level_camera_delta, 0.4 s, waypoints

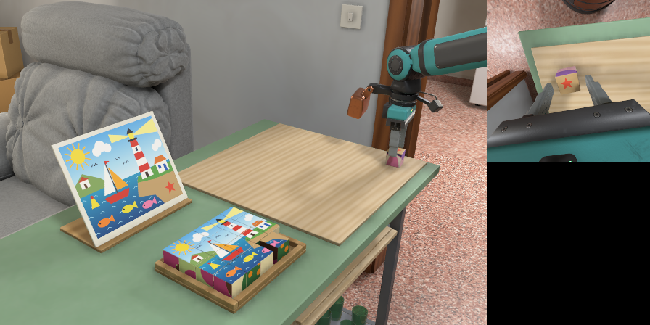R 408 520 1235, 0 100 -1, -50 -1 -87, 62. Camera 577, 0 42 91, 100 -1 0

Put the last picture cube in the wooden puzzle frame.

R500500500500500500472
